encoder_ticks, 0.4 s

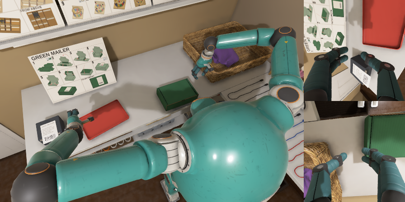R joints 96 65 -94 104 96 -70 -34, 457 -217 131, 0 1 -100, -2 100 0, 35, tips 0 -27 146, 12 26 147, -12 26 147. L joints 46 120 -79 122 -6 -14 115, 402 527 159, 75 5 -66, -66 -4 -75, 30, tips 0 24 146, 12 -23 147, -12 -23 146. Torso joints 480. Base. Camera -119 346 936, 52 -22 -83, -37 -93 2
3146,2788,974,3234,3144,1254,1660,35,0,-27,146,12,26,147,-12,26,147,2568,3410,1150,3441,1976,1889,3362,30,0,24,146,12,-23,147,-12,-23,146,480,0,0,2048

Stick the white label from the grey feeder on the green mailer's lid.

3146,2787,974,3233,3145,1253,1660,35,0,-27,146,12,25,147,-12,25,147,2925,3438,747,3365,1590,1957,3646,30,0,23,146,12,-22,147,-12,-23,146,480,0,0,2048
